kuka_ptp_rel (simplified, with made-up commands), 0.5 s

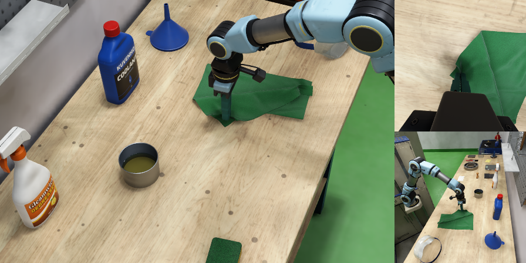R joints 40 32 -9 93 7 56 -12, 547 -535 21, 1 1 -100, -64 -77 -1, 2. Torso joints 591. Camera 929 447 1164, -19 -63 -75, -94 34 -4

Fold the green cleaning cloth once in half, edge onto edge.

PTP_REL {A1 0.28, A2 -0.57, A3 -0.12, A4 -1.06, A5 -0.43, A6 1.69, A7 -0.53}
GRIP(0.0)
